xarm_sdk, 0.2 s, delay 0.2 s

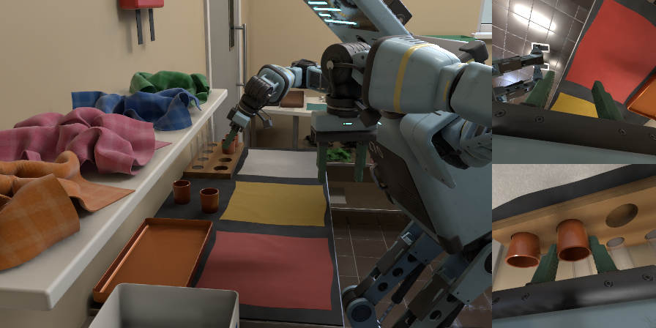R 477 -382 54, 48 -15 -86, 31 95 0, 47. L 345 292 187, 0 1 -100, 100 -9 0, 59. Base. Camera 645 1041 498, -15 -93 -34, -99 16 -1
right.set_servo_cartesian([476.9, -381.8, 54.0, 179.8, 30.2, 161.7])
right.set_gripper_position(362)
left.set_servo_cartesian([344.5, 291.9, 187.5, 179.8, -0.4, 84.9])
left.set_gripper_position(456)
base.move(0.0, 0.0, 0.0)

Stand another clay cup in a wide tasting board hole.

right.set_servo_cartesian([476.9, -381.9, 48.6, 179.8, 30.2, 161.5])
right.set_gripper_position(302)
left.set_servo_cartesian([344.6, 291.9, 187.5, 179.8, -0.4, 84.9])
base.move(0.0, 0.1, 0.0)
